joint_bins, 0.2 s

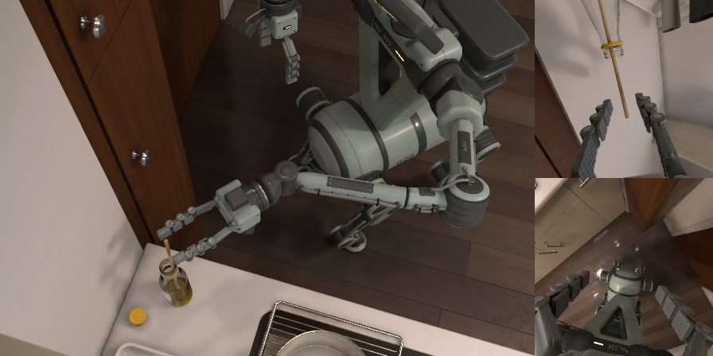R joints 152 20 -112 88 -33 90 -118, 430 -5 615, 4 12 -99, -3 -99 -12, 113. L joints -54 132 63 93 -158 44 -89, 805 287 648, 100 9 0, -9 100 0, 45. Torso joints 222. Camera 856 737 1762, -21 -39 -90, -88 47 0

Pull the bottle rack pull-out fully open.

119 138 122 142 123 88 132 209 133 123 128 138 130 133 126 99 128
